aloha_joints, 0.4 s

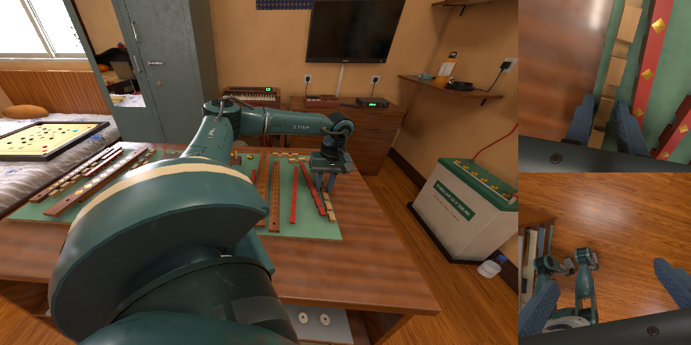R joints -7 130 35 98 -45 104 -151, 350 -329 1141, 0 0 -100, 0 -100 0, 110. L joints 96 71 -102 89 -89 84 -101, 458 447 827, 0 1 -100, -88 48 0, 25. Torso joints 285. Base. Head 66 35. Camera 65 80 1230, 34 75 -57, 91 -41 0
[1.674, 1.245, -1.780, 1.561, -1.548, 1.461, -1.755, 0.22, -0.121, 2.276, 0.606, 1.717, -0.789, 1.807, -2.630, 1.00, 0.285, 0.000, 0.000, 0.000, 1.149, 0.607]

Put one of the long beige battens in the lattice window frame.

[1.673, 1.248, -1.778, 1.564, -1.549, 1.457, -1.755, 0.07, -0.122, 2.276, 0.605, 1.716, -0.790, 1.806, -2.630, 1.00, 0.285, 0.000, 0.000, 0.000, 1.149, 0.607]
